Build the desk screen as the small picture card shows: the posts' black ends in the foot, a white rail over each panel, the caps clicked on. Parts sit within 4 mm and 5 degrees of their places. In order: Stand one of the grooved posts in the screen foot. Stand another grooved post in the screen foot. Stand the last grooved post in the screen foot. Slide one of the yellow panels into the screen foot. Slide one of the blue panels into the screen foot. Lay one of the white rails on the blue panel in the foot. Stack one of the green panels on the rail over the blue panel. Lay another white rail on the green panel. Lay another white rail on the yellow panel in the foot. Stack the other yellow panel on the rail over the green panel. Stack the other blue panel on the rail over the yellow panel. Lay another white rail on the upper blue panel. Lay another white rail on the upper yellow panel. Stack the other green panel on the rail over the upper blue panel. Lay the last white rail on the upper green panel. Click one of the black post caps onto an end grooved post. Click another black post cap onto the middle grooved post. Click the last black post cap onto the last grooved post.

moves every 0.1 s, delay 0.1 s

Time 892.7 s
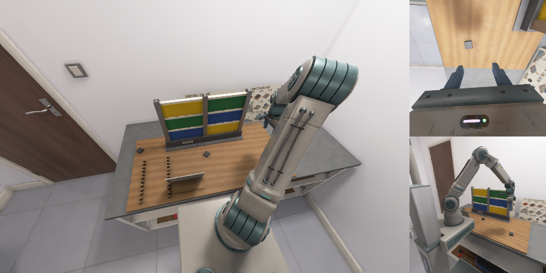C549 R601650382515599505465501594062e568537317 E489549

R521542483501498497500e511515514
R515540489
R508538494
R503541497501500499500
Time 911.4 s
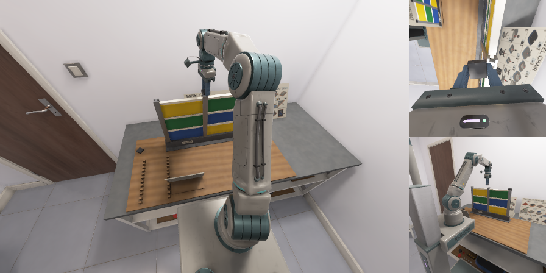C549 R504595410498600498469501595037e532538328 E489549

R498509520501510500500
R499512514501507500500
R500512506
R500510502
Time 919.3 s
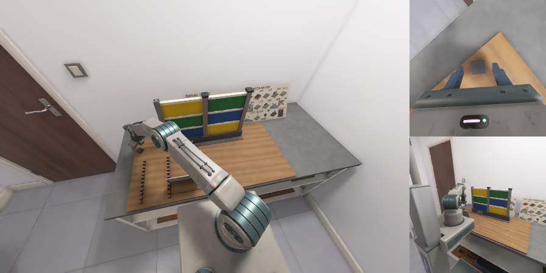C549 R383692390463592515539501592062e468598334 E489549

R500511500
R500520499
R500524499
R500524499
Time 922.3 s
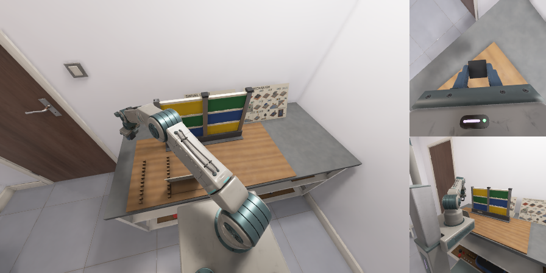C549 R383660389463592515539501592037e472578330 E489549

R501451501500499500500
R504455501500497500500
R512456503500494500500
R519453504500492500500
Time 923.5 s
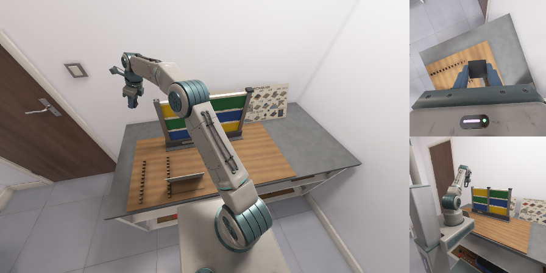C549 R412603395461592501505501600037e496553332 E489549

R544472510500488500500
R544480510500487500500
R541491510500487501500
R536500509500489501500
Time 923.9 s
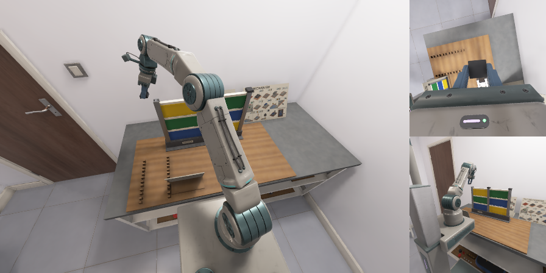C549 R429594400461592494486501599037e506550334 E489549

R525508506500492500500
R515512504500495500500
R506513502
R502511500
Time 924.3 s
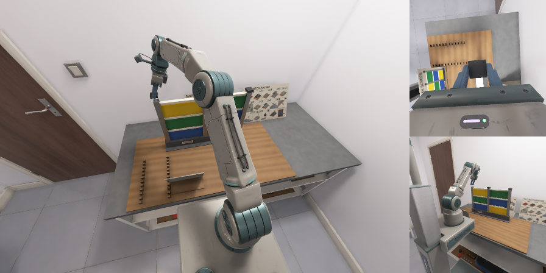C549 R437598402461591490478501598037e511550336 E489549

R501505500
hold
hold
R500500500
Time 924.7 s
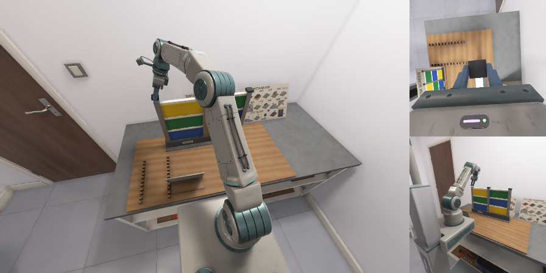C549 R437600402461591491478501598037e511550336 E489549

R500501499
R500504499
R500507499
R500508499
R500509500
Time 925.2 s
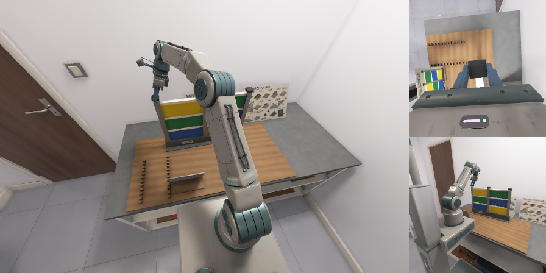C549 R437602402461591491479501598037e512549336 E489549

R500509500
R500509500
R500509500
R500509500
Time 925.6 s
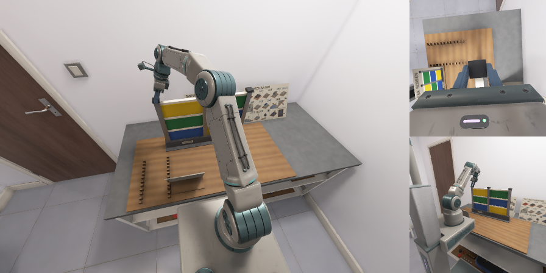C549 R437605402460591491479501598037e512549336 E489549

R500511500
R499514500
hold
R499513501
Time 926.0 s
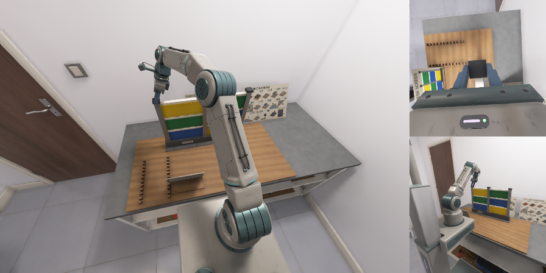C549 R437605402459591491479500598037e512549337 E489549

R499509501
R499505501
R499500500
R499497500
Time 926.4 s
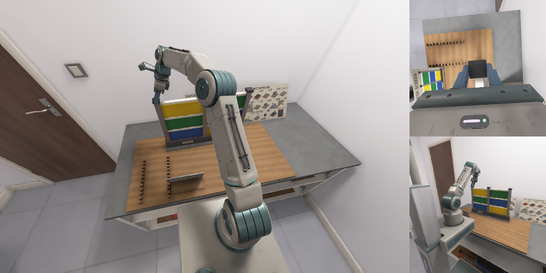C549 R437605402460591491479500598037e512549336 E489549

R500496500
R501496499499500499500
R501497499
hold
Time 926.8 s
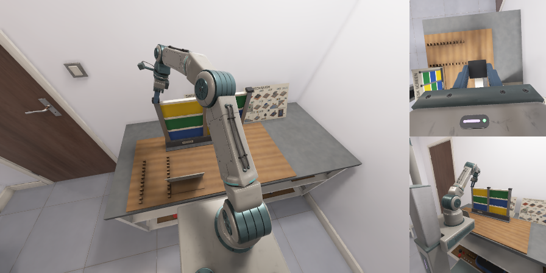C549 R437604402460591491479501598037e512550336 E489549

hold
hold
R501500499
R501502499500500500519
R501502499
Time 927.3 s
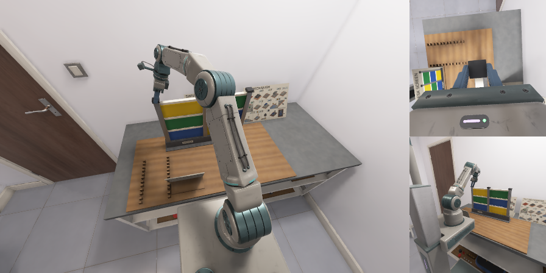C549 R437605402460591491479501598037e512550336 E489549

hold
hold
hold
R501495500
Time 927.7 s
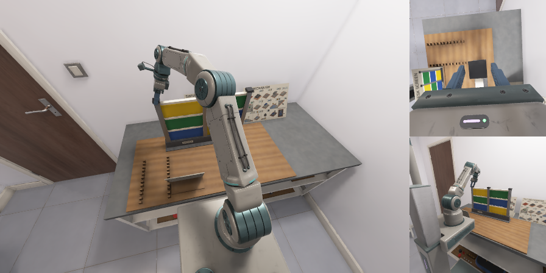C549 R437605401461591491479501598056e512550336 E489549

R501488500
R500480500
R500476499
R504477495
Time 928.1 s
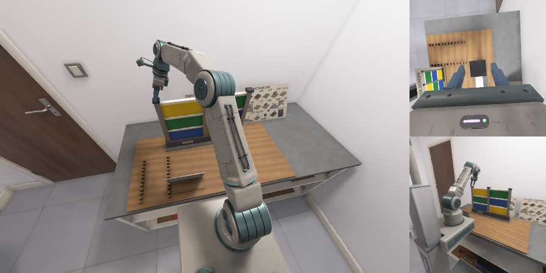C549 R437598401461591491478501598056e511549336 E489549

R509481488
R517484476
R524486465e522462466
R529487459
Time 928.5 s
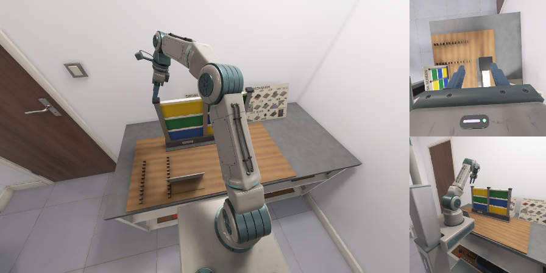C549 R443591393460591491479501598056e518539327 E489549

R528487458
R524489464
R519490472
R513493482
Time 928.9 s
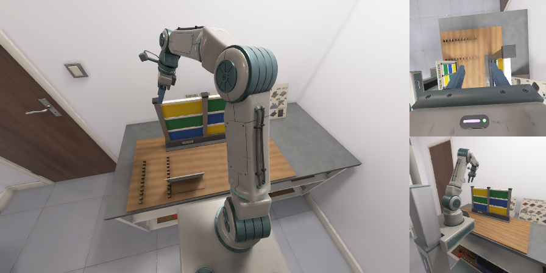C549 R454587378460591491479500598056e526527311 E489549

R508495489
R504498495
hold
hold
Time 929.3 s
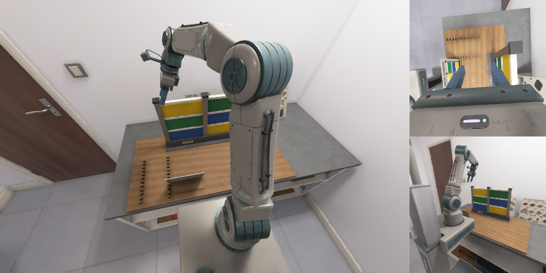C549 R456586375460591491479501598056e527525307 E489549

hold
hold
hold
hold
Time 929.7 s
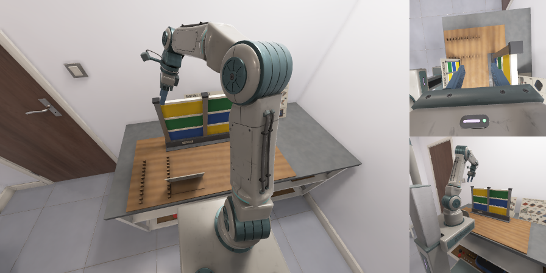C549 R456586375460591491479501598056e527525308 E489549

hold
hold
hold
hold
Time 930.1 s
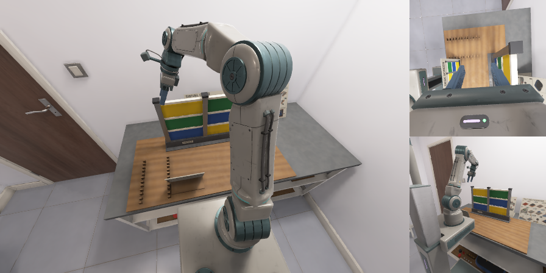C549 R456586375460591491479501598056e527525308 E489549

done
